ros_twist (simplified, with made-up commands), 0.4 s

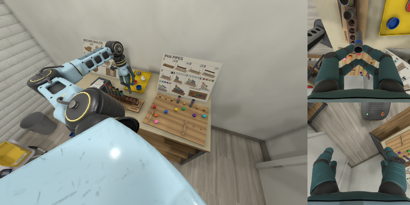R 364 -262 407, 0 0 -100, 0 100 0, 112, tips 19 -66 131, 19 66 131, -19 66 131, -19 -66 131. L 284 554 200, 10 -20 -98, 84 55 -3, 13, tips 19 14 130, 19 -16 132, -19 -5 127, -19 5 127. Base. Head 52 53. Camera 96 60 661, 37 48 -80, 79 -61 0

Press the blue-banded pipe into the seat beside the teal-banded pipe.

right_twist: {linear: {x: 0.001, y: 0.000, z: 0.000}, angular: {x: 0.00, y: 0.00, z: 0.00}}
right_gripper: {position: 0.112}
right_thumb: {thumb_x: 0.000, thumb_y: 0.000, thumb_z: 0.000}
right_index: {index_x: 0.000, index_y: 0.000, index_z: 0.000}
right_middle: {middle_x: 0.000, middle_y: 0.000, middle_z: 0.000}
right_ring: {ring_x: 0.000, ring_y: 0.000, ring_z: 0.000}
left_twist: {linear: {x: -0.011, y: 0.009, z: -0.025}, angular: {x: 0.00, y: 0.00, z: 0.00}}
left_gripper: {position: 0.000}
left_thumb: {thumb_x: 0.000, thumb_y: 0.000, thumb_z: 0.000}
left_index: {index_x: 0.000, index_y: 0.000, index_z: 0.000}
left_middle: {middle_x: 0.000, middle_y: 0.000, middle_z: 0.000}
left_ring: {ring_x: 0.000, ring_y: 0.000, ring_z: 0.000}
cmd_vel: {linear: {x: 0.000, y: 0.000}, angular: {z: 0.000}}
head: {pan: 0.00, tilt: 0.00}
